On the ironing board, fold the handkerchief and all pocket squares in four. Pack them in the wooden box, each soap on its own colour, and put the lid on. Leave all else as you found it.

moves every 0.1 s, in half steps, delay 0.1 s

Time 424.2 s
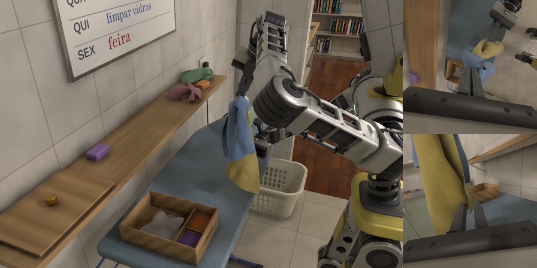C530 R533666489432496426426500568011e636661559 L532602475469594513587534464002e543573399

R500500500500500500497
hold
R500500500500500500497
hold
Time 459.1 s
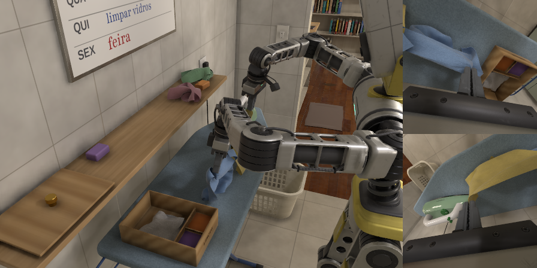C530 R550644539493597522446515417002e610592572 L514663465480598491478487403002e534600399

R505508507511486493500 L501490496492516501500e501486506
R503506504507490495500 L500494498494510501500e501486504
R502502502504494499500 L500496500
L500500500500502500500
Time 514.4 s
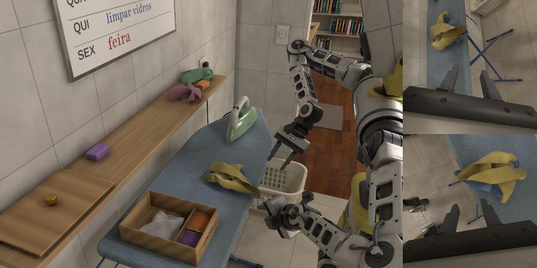C530 R567676490449584482425467557045e599597566 L550685437472563572545575452045e580617335

R503486525485494494500e575512546 L503502506517458462500
R501488524485494494500e573510542 L503502506519460464500
R501488524483496494500e572512534 L503502508519460464500
R501488524484496496500e567512527 L503502508519460462500
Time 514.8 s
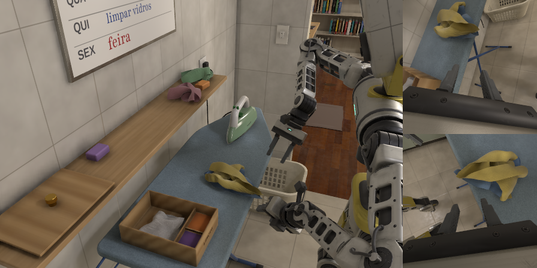C530 R568672496455583469421479558045e615599576 L551685439467562571577561483045e580621335

R503488525484494496500e564512521 L503504508519460462500
R503490525485494494500 L503504508517460464500
R503490525487496494500 L505504511517462466500
R501490522486496496500 L505504511519464466500
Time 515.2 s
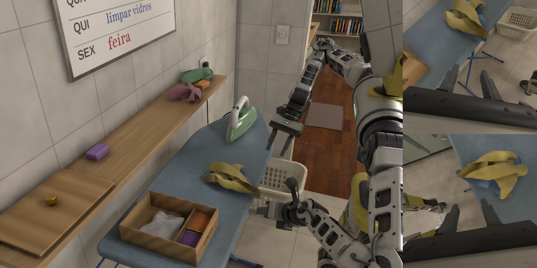C530 R568670501459580457418489557045e629601581 L551686441463563568592537516045e582627336

R503490523484494496500e545510508 L505504511519464466500
R503490523486496498500e547518508 L505504511517464466500
R503492523488496498500e540514505 L504504513518466468500e507528509
R501494522488496498500e534510502 L504504513520468468500e509528509
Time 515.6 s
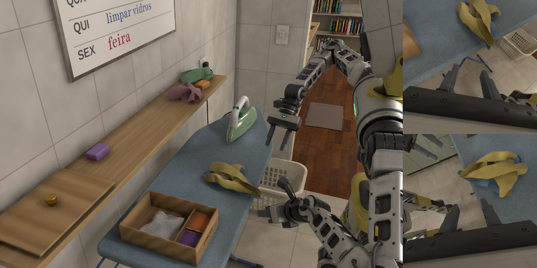C530 R569667506462576447417497555045e639603582 L553687443461564566589509544045e584634338

R501494522488498500500e534510502 L502504512520468468500
R501492522490498503500 L504504515522468469500
R501492522491498505500 L506504517522468469500
R501494522491500505500 L506506517525466467500
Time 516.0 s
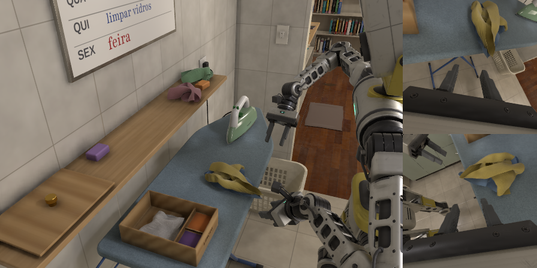C530 R569666511463571440416501554045e646605583 L553687446460563566575480564045e587640340

R501494522491500505500 L504506519525466467500
R501492522493500505500 L505506521525466467500
R501494522493500505500 L505506521527464465500
R499494522491500505500 L505506521527464465500
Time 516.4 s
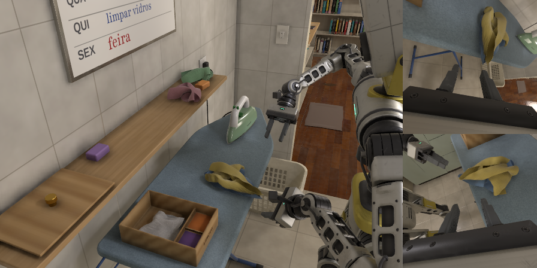C530 R569664516460566436415501553045e653607582 L555689450459562567548452574045e594650344

R499494522491500505500 L505506521527464465500
R501494522493500505500 L505506523527464465500
R501494520493500507500 L507508525527464465500
R501496520493502507500 L507508525527464465500
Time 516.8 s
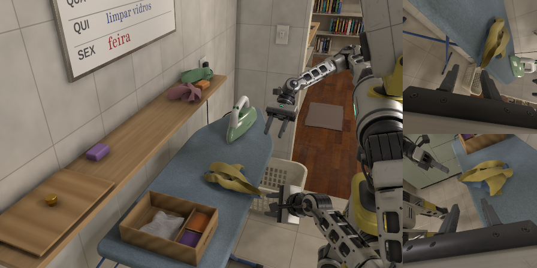C530 R569663521458560432415501553045e657608582 L556690455456559568511429569045e605660351

R502498518493502505500 L505508523526468469500e549532543
R500496516493500505500 L503506521522472473500e543526540
R500498514496500503500 L504506517517478478500e537520537
R501500508498500502500 L502504512512484485500e527514528
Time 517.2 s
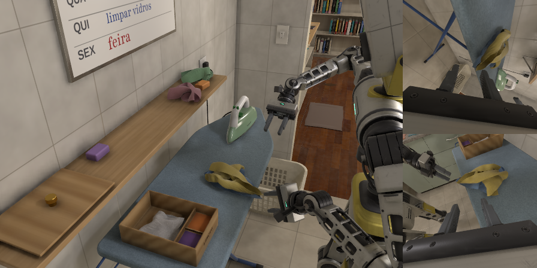C530 R570662525455555430416500554045e661609581 L557692460454558568480419555045e617668360

R501500504 L501502506505492493500e514506514
hold
L500500500500500500500
hold
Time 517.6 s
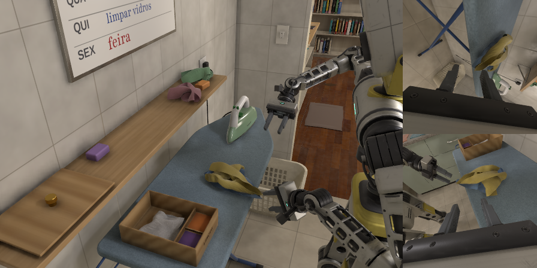C530 R570662526454553429416499554045e662609581 L557692462453558567467418547045e620670364

Le495500495
Le470494482
Le446488469
Le436484465
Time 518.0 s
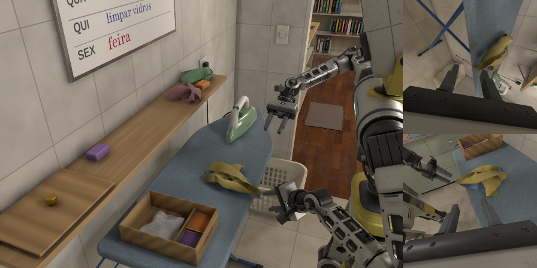C530 R570662526454553429416500554045e662609581 L557692462453558567467418547045e618669362

Le433480469
Le433478473
L500500500e434476479
Le436476483
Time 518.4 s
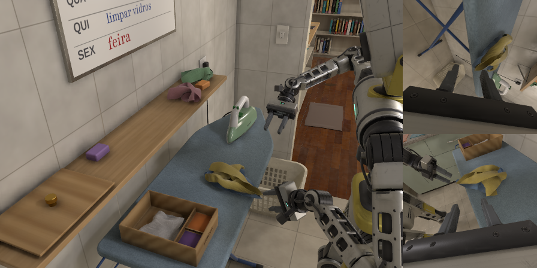C530 R570662526454553429416499554045e662609581 L557692462453557567467418547045e604665356

L500500502500498500500e453484492
L501502506500496500500e483502506
L503504510500492500500e510518517
L502506516500486500500e524530529
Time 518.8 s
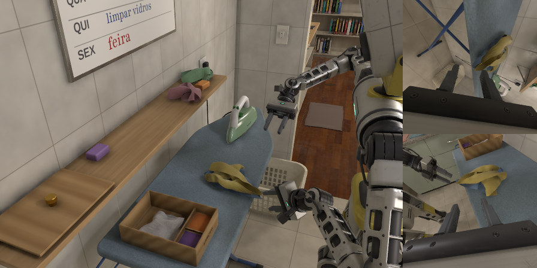C530 R570662526454553429416500554045e662609581 L558693463451557566466418546045e594662355

L497508520500484500500e529536540
L495508520500482500500e530536544
L493506519500482500500
L491506519500482502500
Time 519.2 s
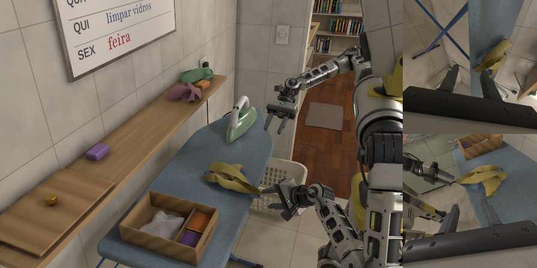C530 R570662526454553429416500554045e662609581 L557694467443557559460418541045e600670362

L490504517500482502500
L488504515500484500500e507518535
L484502514500488500500e492514529
L480502514500490500500e492512529
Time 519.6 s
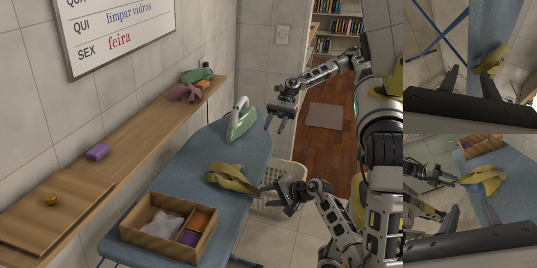C530 R570662526454553429416499554045e662609581 L555695471436557552456418536045e605675372

L478500515500492500500e492512527
L478498515
L482494512
L489492507
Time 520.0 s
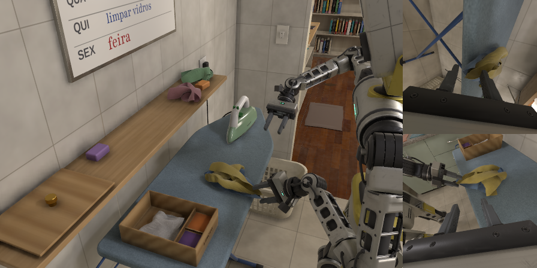C530 R570662526454553429416500554045e662609581 L550695474434557549454418534045e602677378

L496488503
L500486502
L500490500
hold
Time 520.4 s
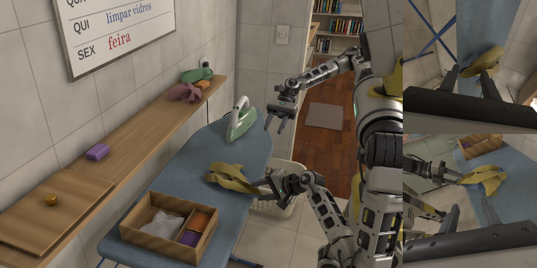C530 R570662526454553429416499554045e662609581 L549692475434557549454418534045e601678379

L500498500
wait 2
L502502498500500500495
L503506496
L503508496500500498495
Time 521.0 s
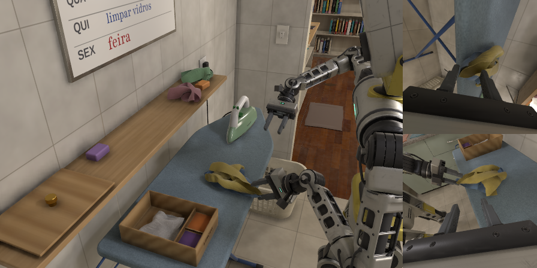C530 R570662526454553429416499554045e662609581 L549692474434557549454418534044e601678379

L501508496
L501506496500502500495
L503506496
L503506496502500500495
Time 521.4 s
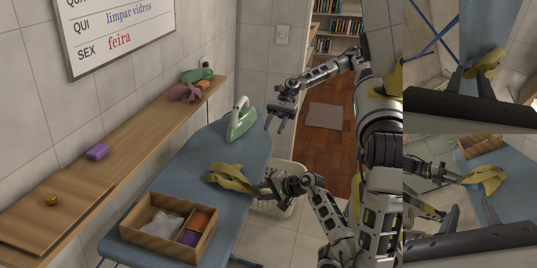C530 R570662526454553429416499554045e662609581 L549694474435557549454418535030e602677378

hold
L500502498500500500495
hold
L500502500500500500495
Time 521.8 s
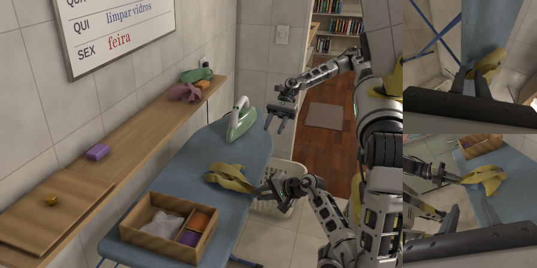C530 R570662526454553429416499554045e662609581 L550694473435557550454418534020e602677377

hold
L500500500500500500495
hold
L500500500500500500497
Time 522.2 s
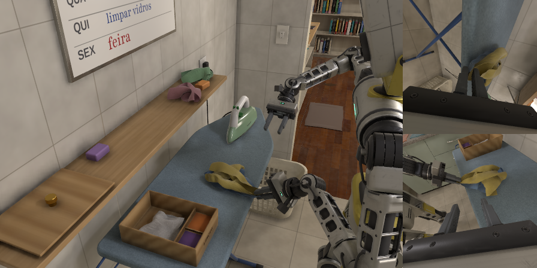C530 R570662526454553429416499554045e662609581 L550695473435557550454418534010e602677377

hold
L500500500500500500497
hold
hold
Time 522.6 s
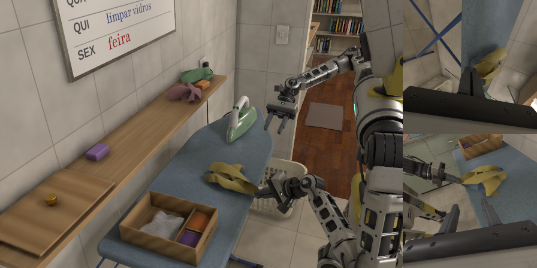C530 R570662526454553429416499554045e662609581 L550695473435557550454418534002e602677377

hold
L500498500
L496490503496502497505
L489478507495506493500
L483464510491510489500e447498517
L478456511490514487500e432496525
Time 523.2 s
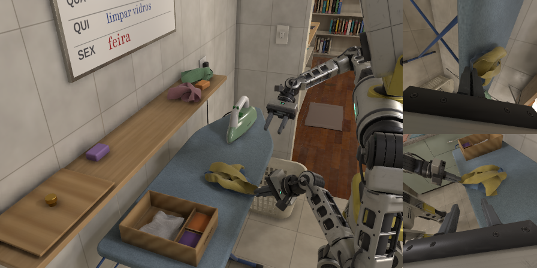C530 R570662526454553429416499554045e662609581 L549692474437559550453420537002e599677378

L478450511488516486500e427494533
L480448514486520486500
L482446514485524488500
L482448512487528490500
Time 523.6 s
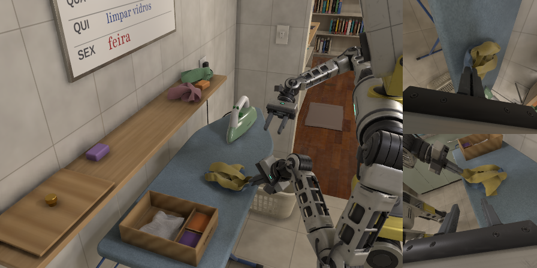C530 R570662526454553429416500554045e662609581 L544682476449570551451428550002e584676385

L483450510487530490500
L485452510487530490500
L487452510487532492500
L487452508487532492500
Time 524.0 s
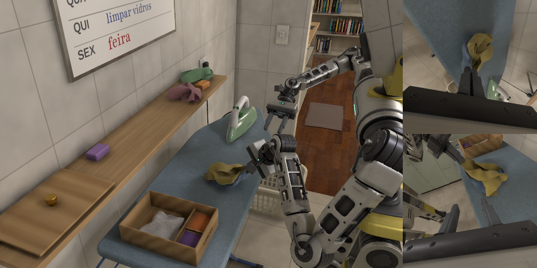C530 R570662526454553429416499554045e662609581 L540671479466578552459438566002e569670392

L487454508487534492500e438454526
L487456508487534492500e437446518
L487458504487534494500e438438510
L489458505488534496500e445436505
